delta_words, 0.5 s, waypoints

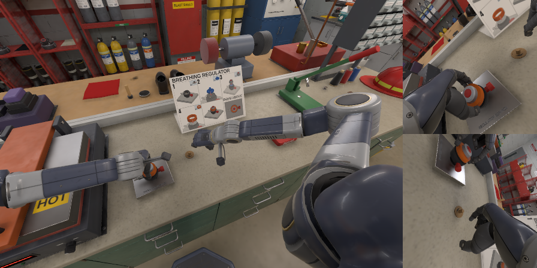R 7 585 455, 6 92 38, -98 -1 18, 36, tips 15 12 125, 15 81 125, 6 44 74, -10 40 66, -21 39 60. L -218 572 330, -1 100 -1, 32 -1 -95, 53, tips 15 -13 125, 23 -81 126, 6 -80 125, -10 -41 61, -21 -40 55. Base. Head -22 47. Camera 652, 0 73 68, 100 0 0

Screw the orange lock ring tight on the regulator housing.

R right 0 open 1t500500500i500500500m500500500r500500500l500500499 L right 0 cw 39 tipright 1 close 15t501479497i499513498m500512498r500499497l500499497 B500500500
